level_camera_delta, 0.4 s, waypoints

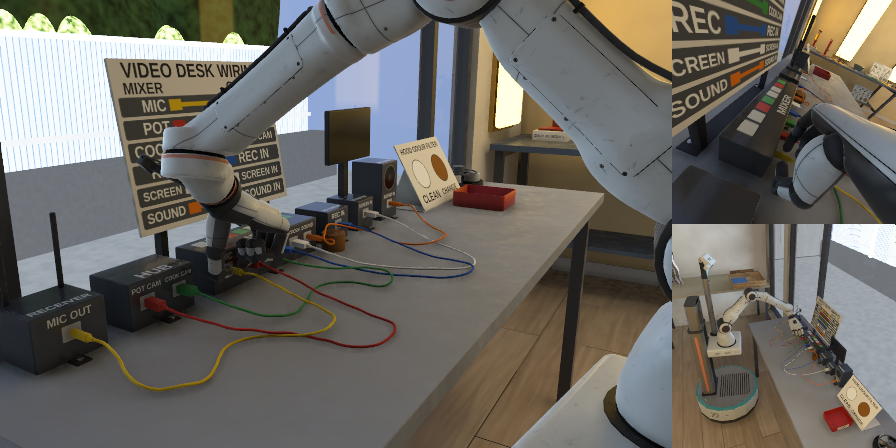R -173 337 966, -16 96 21, 55 -9 83, 9, tips 24 46 155, 25 88 156, 9 63 101, -14 58 89, -31 56 80. Base. Camera 372, 0 25 97, 100 0 0

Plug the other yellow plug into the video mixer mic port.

R504463497498495500507t500495500i499504500m499500504r500500503l500500502 B500500500
